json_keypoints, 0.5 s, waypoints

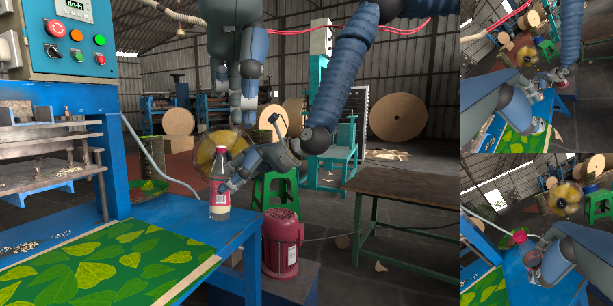R 877 -54 118, 63 50 -60, 61 -79 -1, 49, tips 26 37 198, 37 112 200, 8 111 199, -22 107 194. L 683 146 345, 0 0 -100, -57 82 0, 57, tips 27 -33 198, 41 -116 200, 11 -116 199, -18 -65 106. Camera 438 604 364, 52 -83 -18, -85 -52 -3
{"right": {"points": [802.0, -113.7, 190.1, 855.9, -26.6, 118.6, 898.4, -81.2, 117.6], "thumb": [26.4, 36.7, 198.0], "index": [37.0, 112.3, 200.0], "middle": [7.5, 111.3, 198.6], "ring": [-21.6, 107.4, 193.7]}, "left": {"points": [683.0, 145.8, 465.0, 661.2, 177.7, 345.1, 704.8, 114.6, 344.9], "thumb": [26.6, -33.3, 197.9], "index": [41.4, -116.3, 200.1], "middle": [11.2, -115.6, 199.2], "ring": [-18.3, -64.7, 106.3]}}

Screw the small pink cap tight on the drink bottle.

{"right": {"points": [801.1, -113.5, 188.6, 859.4, -32.2, 117.0, 892.7, -75.0, 116.1], "thumb": [28.3, 58.9, 193.6], "index": [36.4, 97.2, 196.8], "middle": [7.8, 103.9, 196.5]}, "left": {"points": [683.2, 146.4, 464.4, 661.6, 178.1, 344.5, 705.1, 115.2, 344.4], "thumb": [26.4, -33.5, 197.9], "index": [42.0, -116.2, 199.6], "middle": [11.4, -115.2, 199.2], "ring": [-18.3, -65.0, 106.3]}}
